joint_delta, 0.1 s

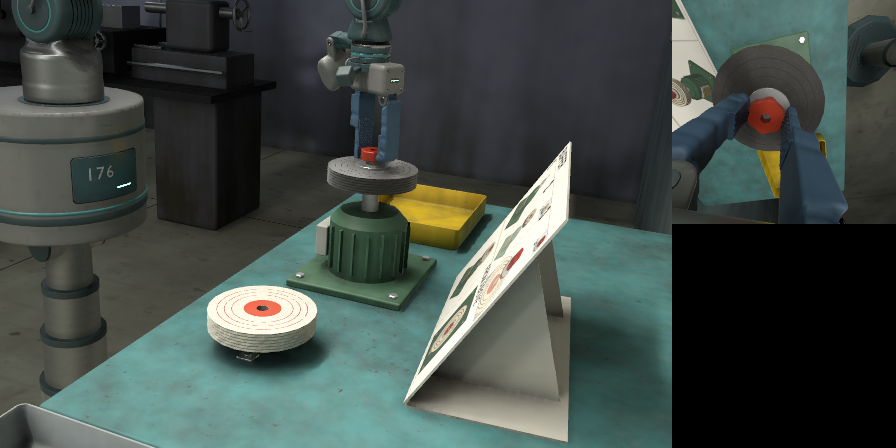R joints -14 46 80 1 53 -63, 662 164 218, 1 1 -100, -98 22 0, 43. Torso joints 338. Camera 1328 -778 489, -57 75 -33, 78 62 5

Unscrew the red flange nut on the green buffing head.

R507496508491497189490
